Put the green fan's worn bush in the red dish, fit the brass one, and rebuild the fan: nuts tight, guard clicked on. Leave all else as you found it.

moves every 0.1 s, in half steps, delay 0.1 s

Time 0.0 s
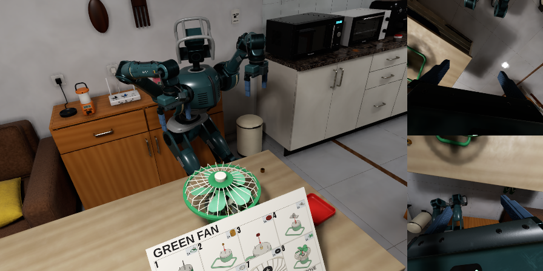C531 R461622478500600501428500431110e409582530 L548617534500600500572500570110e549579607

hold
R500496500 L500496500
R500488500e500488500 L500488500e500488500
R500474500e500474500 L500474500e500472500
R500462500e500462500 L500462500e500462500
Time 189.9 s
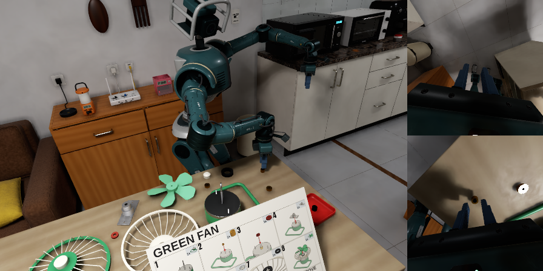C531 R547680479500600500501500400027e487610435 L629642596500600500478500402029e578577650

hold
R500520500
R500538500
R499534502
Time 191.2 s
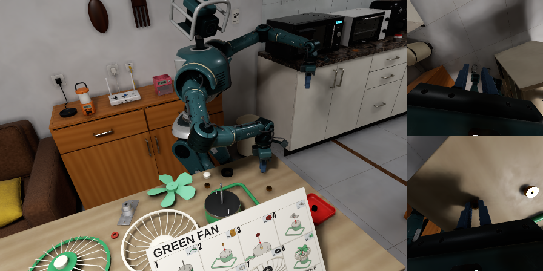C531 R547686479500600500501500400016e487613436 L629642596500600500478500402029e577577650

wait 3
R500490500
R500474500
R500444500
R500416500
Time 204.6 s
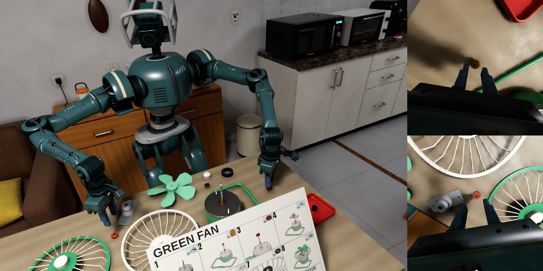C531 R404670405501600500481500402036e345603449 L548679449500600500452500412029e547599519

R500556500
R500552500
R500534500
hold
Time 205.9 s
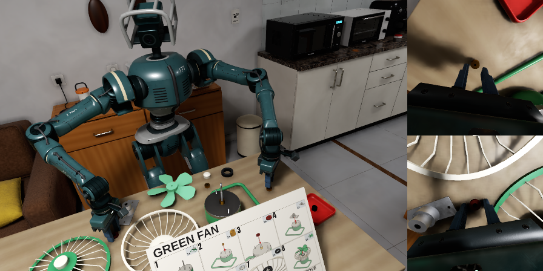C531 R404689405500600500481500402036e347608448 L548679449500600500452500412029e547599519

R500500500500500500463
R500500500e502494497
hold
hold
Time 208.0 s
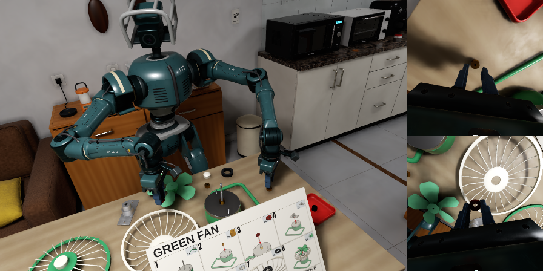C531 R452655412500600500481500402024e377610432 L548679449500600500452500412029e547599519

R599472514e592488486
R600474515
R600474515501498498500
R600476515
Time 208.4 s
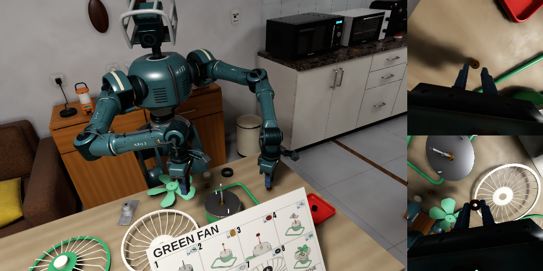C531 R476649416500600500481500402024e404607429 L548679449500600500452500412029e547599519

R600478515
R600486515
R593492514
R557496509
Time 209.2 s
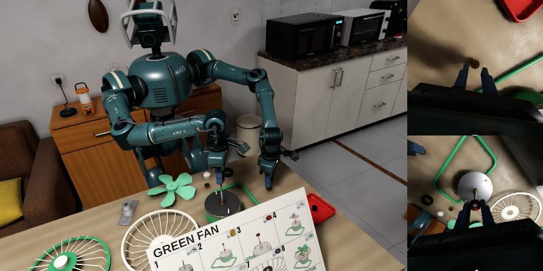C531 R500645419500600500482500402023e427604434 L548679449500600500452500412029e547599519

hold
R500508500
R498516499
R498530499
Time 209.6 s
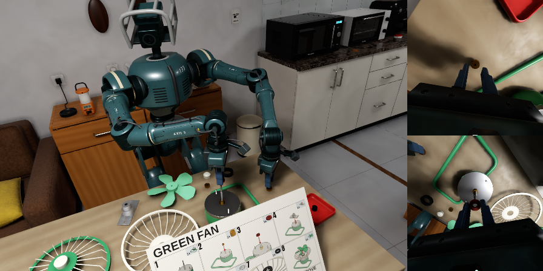C531 R500646419500600500482500402023e427604434 L548679449500600500452500412029e547599519

R500540500
R500544500499500502500
R500542500e496514502
R500534500e497508500
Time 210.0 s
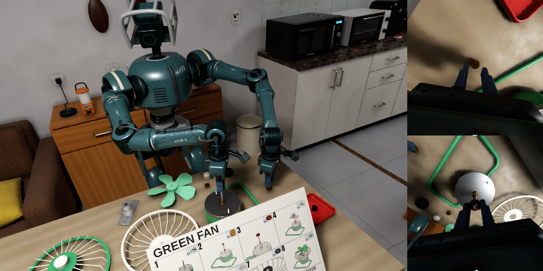C531 R500654419500600500482500402023e427608435 L548679449500600500452500412029e547599519

R500524500
hold
R500504500
hold
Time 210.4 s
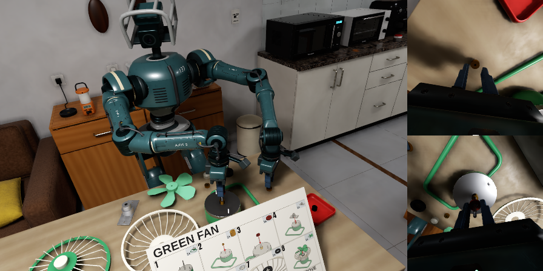C531 R500659419500600500482500402023e427609435 L548679449500600500452500412029e547599519

hold
R500528500
R500552500
R498548499
R500526500500500500512
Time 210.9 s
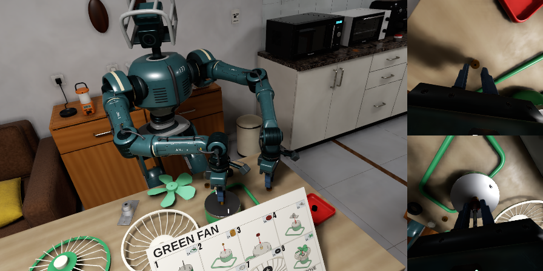C531 R500666419500600500482500402023e427612435 L548679449500600500452500412029e547599519

R500510500 L500500500
hold
hold
hold
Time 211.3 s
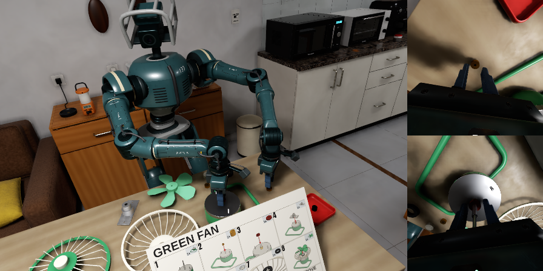C531 R500668419500600500482500402035e427614436 L548679449500600500452500412029e547599519

hold
R500472500
R500442500
R500430500
R500432500
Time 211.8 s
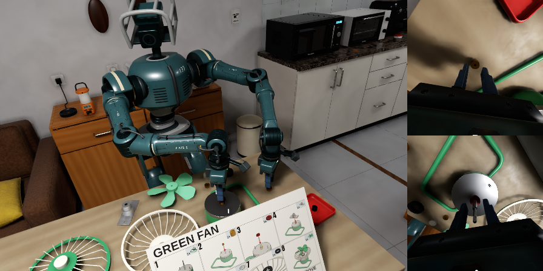C531 R500660419500600500482500402035e427611435 L548679449500600500452500412029e547599519

R500432500
R493438502
R457460507500498500500e458486482
R417488509500498500503e413500472
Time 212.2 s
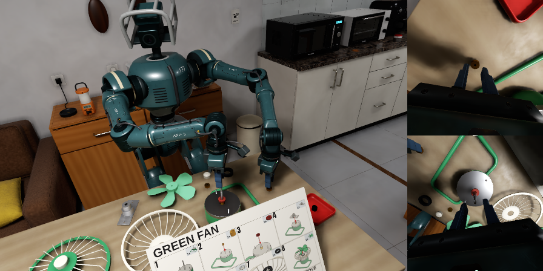C531 R499646420500600500482500402035e427605434 L548680449500600500452500412029e547599519

R396512513500496500500
R392524515
R394532516502496501500
R394534516
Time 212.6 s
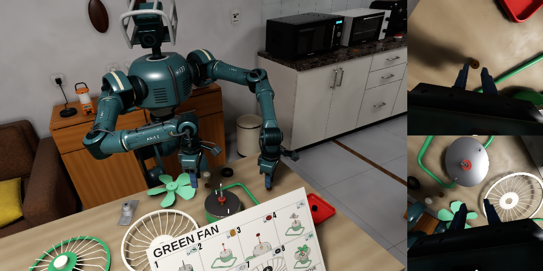C531 R477648422500600499484499401038e406607429 L548679449500600500452500412029e547599519

R394536516502496501500
R393536513502496501503
R395536514502496501500
R396536516500496500500
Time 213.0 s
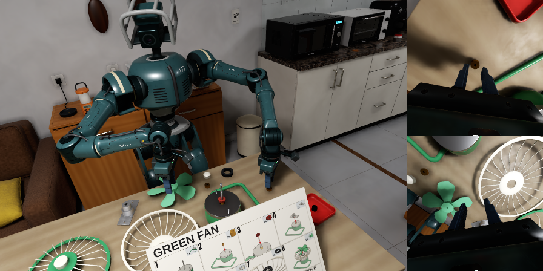C531 R454656425500600500487500401041e382611431 L548679449500600500452500412029e547599519

R398538514500496500500
R396538513
R396538513502496501500
R398538514
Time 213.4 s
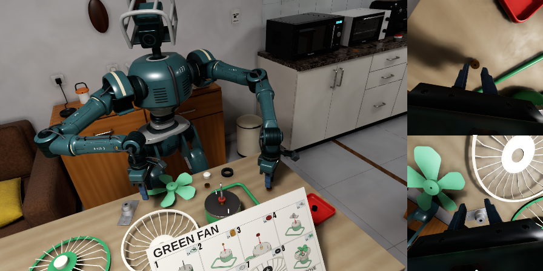C531 R431664428500600500490500401041e359609440 L548679449500600500452500412029e547599519

R398538514500496500503
R403536513
R440522509499498502500
R480506502
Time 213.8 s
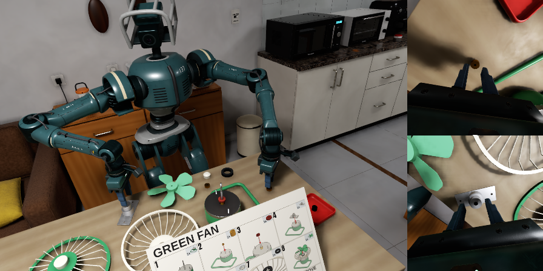C531 R410672431500600500492500400044e341601453 L548679449500600500452500412029e547599519

hold
hold
hold
hold
hold
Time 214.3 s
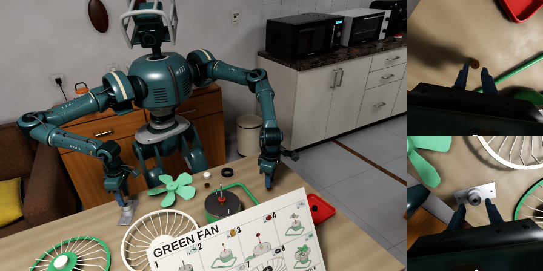C531 R410672431500600499493499400044e340600454 L548679449500600500452500412029e547599519

R500518500
R500536500
R500542500
R500538500
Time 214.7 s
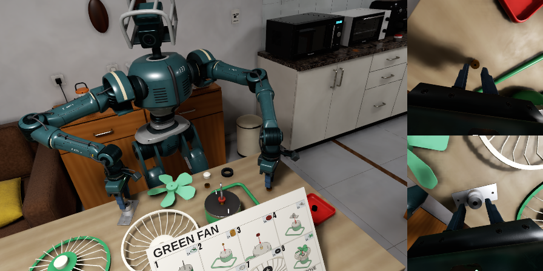C531 R410678431500600499492499400044e341602453 L548679449500600500452500412029e547599519

R500522500
hold
R500500500
R500500500501500498460
R500500500501500498460
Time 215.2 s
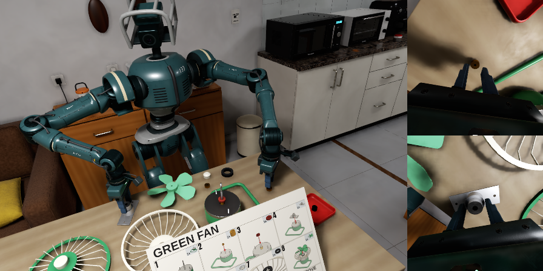C531 R410681431500600499492499400044e341603453 L548679449500600500452500412029e547599519

R500500500500500500460
hold
hold
hold
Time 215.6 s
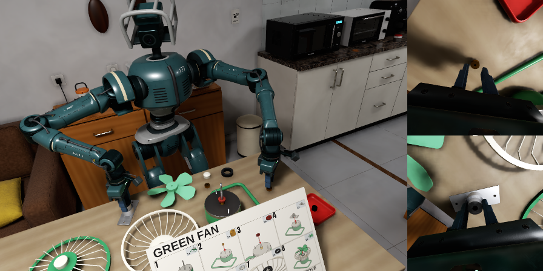C531 R410681431500600500492500400031e341602453 L548679449500600500452500412029e547599519

R500490500
R503474500
R521444496500498500500
R542422495500494500500
R565418492500490500500
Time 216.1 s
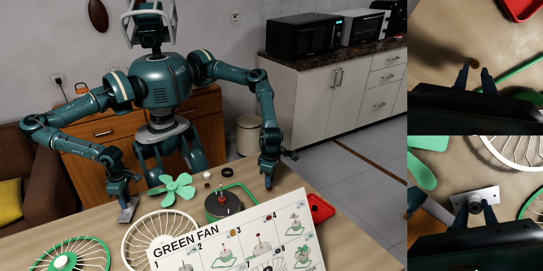C531 R411675431500600500493500400031e341602453 L548679449500600500452500412029e547599519

R580428489500488500500e561518448
R588440488500488500500
R593446489500486500500
R595452488500486500500
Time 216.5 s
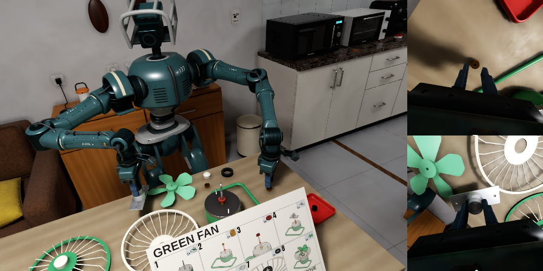C531 R427659429500600500501500400031e353605443 L548679449500600500452500412029e547599519

R597454487500486500500
R598456485500486500500
R599460486500486500500
R601464488500486500500
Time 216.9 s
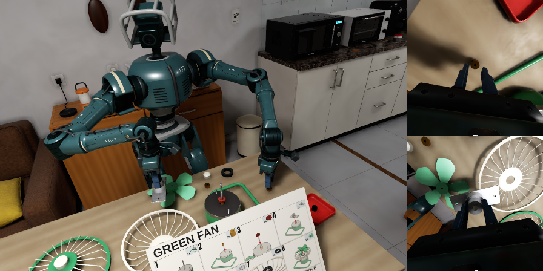C531 R448649426499600500512500401031e375608433 L548679449500600500452500412029e547599519

R601466488500484497500e600478482
R601468488500484497500e595460488
R602468486498486499500e599460496
R604472484498486499500
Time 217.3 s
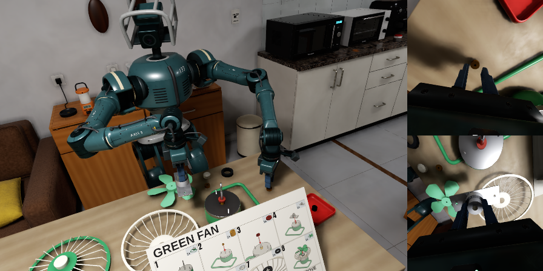C531 R473641423500600500525501403031e403601428 L548679449500600500452500412029e547599519

R604480484498484499500
R601494485500484500500
R594506487498486499500
R557528492498492499500
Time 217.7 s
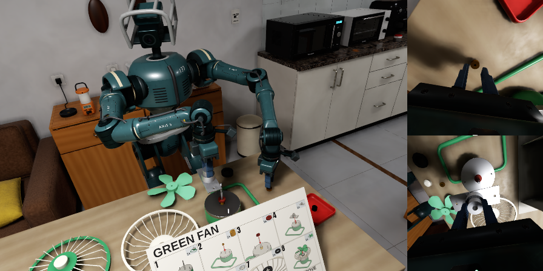C531 R493637420499600501535501406031e420598431 L548679449500600500452500412029e547599519

R518544496
R498552496
R498550499
R500550500
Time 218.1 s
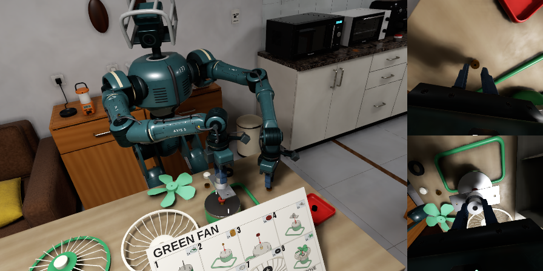C531 R500645419500600500538500407031e427601434 L548679449500600500452500412029e547599519

R499546502
R498528499
hold
R500500500
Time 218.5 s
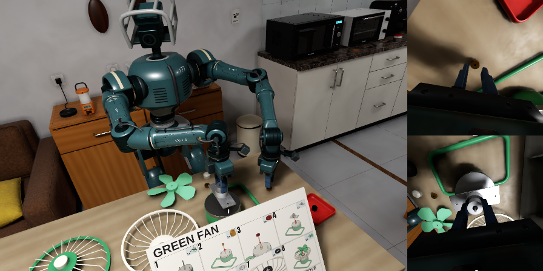C531 R500654419500600500538500407031e427606434 L548679449500600500452500412029e547599519

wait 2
R500500500
R500502500
R500508500
R500514500
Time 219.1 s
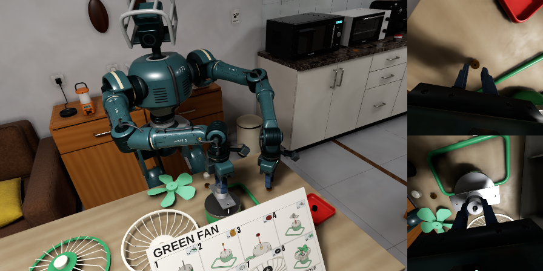C531 R500655419500600500538500407031e427606434 L548679449500600500452500412029e547599519

Re498496499
R500504500
hold
hold
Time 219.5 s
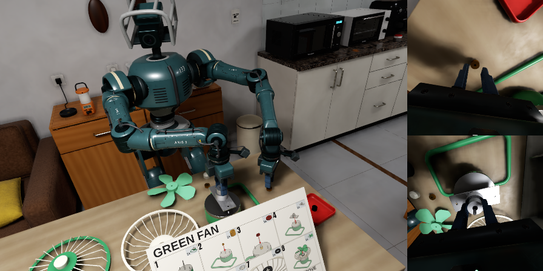C531 R500657419500600500538500407031e427606434 L548680449500600500452500412029e547599519

R500504500
R500510500
R500514500
R500514500
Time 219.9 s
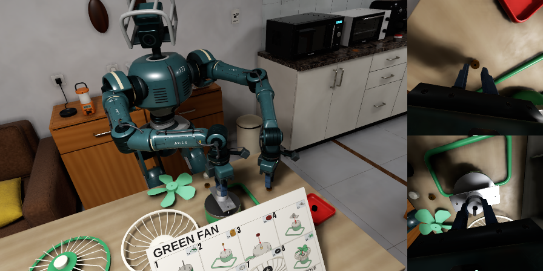C531 R500658419500600500538500407031e426607434 L548679449500600500452500412029e547599519

R500508500
hold
hold
R500508500
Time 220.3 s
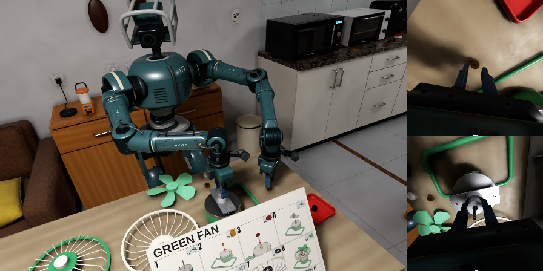C531 R500660419500600500538500407031e427608434 L548679449500600500452500412029e547599519

R500518500
R500520500
R500516500500500500513
R500510500
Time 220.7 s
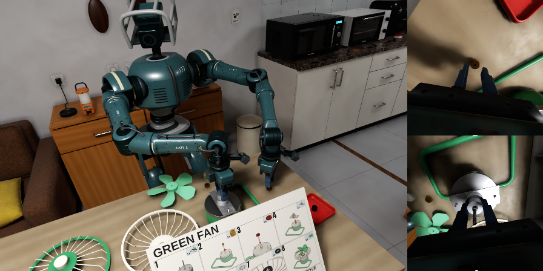C531 R500663419500600500538500407031e427609435 L548679449500600500452500412029e547599519

hold
hold
hold
hold
R500464500
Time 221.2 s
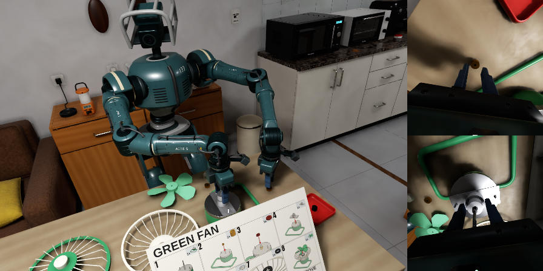C531 R500664419500600500538500407044e427610435 L548679449500600500452500412029e547599519

R500428500
R500414500
R498422506500496500497
R489450537500484500500
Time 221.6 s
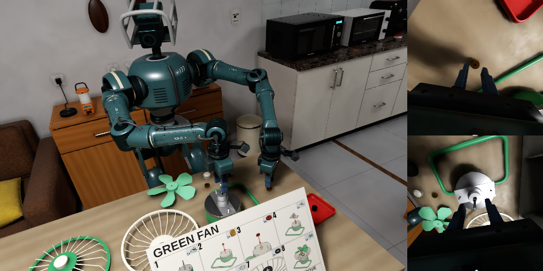C531 R500650419500600500538500408044e427605434 L548679449500600500452500412029e547599519

R477482568500470500500e469496488
R470510583500464500500
R470526583502462501500
R472540582502462501494
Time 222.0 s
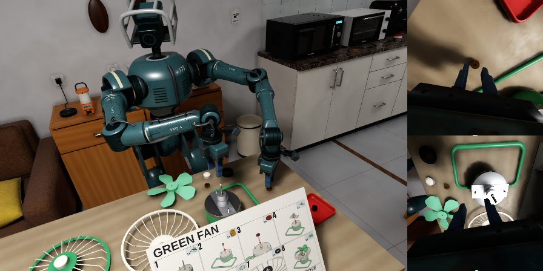C531 R495647434500600499557499418041e421603432 L548679449500600500452500412029e547599519

R474548579502462501492
R475556574502462501500
R477562566500462500500
R481572556500462500500
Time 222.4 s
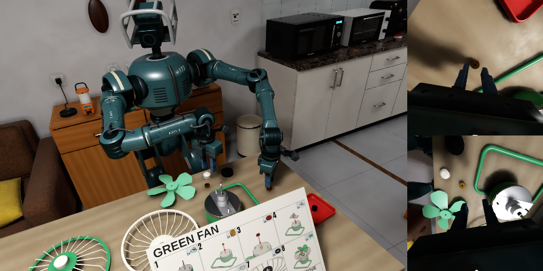C531 R489658450500600499578500438033e417610432 L548679449500600500452500412029e547599519

R483580548502462501495e495532506
R489586534502462501500
R492584519500466500500
R497554510500478500500
